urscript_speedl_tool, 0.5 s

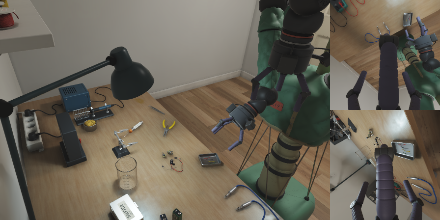R 220 574 680, -72 62 -31, 54 78 30, 102. L 292 298 509, 0 100 0, -51 0 86, 102. Camera 686, 1 55 83, 100 -3 0

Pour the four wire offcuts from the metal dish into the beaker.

speedl(in_tool([-0.035, 0.078, -0.014, 0.32, 0.34, 0.31]), a=5) # right
rq_move(0) # right
speedl(in_tool([0.000, -0.002, 0.000, 0.00, 0.00, 0.00]), a=5) # left
rq_move(0) # left
